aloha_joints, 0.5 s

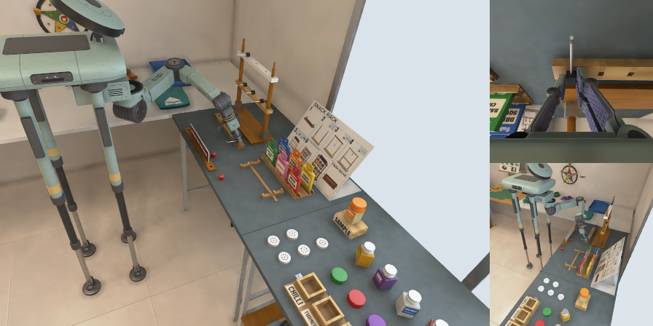R joints -46 100 90 122 106 79 100, 722 -112 848, 42 0 -91, 0 100 0, 17. Torso joints 618. Base. Camera 86 -1321 1772, 39 68 -62, 90 -43 9
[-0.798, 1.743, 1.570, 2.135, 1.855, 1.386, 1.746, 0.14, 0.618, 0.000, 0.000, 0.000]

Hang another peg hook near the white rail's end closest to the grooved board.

[-0.806, 1.797, 1.482, 2.111, 1.757, 1.422, 1.786, 0.00, 0.618, 0.000, 0.000, 0.000]
